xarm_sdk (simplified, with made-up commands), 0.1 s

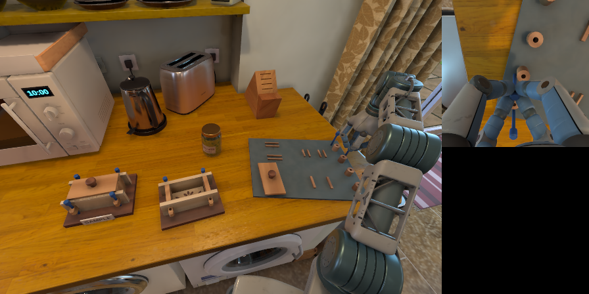R 708 -103 91, 0 0 -100, 19 98 0, 9, tips 0 -14 157, 13 0 158, 0 14 157, -16 0 157. Base. Head 21 45. Camera 16 192 623, 66 25 -71, 36 -93 0
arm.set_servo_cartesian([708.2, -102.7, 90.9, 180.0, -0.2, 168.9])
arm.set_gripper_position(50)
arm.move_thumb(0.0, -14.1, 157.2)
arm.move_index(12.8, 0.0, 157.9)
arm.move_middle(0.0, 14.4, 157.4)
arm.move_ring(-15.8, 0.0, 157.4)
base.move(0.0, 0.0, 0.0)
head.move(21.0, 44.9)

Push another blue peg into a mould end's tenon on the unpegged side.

arm.set_servo_cartesian([707.3, -103.0, 102.8, 180.0, -0.2, 168.9])
arm.set_gripper_position(0)
arm.move_thumb(0.0, 9.9, 142.2)
arm.move_index(-21.2, 0.0, 130.9)
arm.move_middle(0.0, -20.6, 131.4)
arm.move_ring(18.2, 0.0, 132.4)
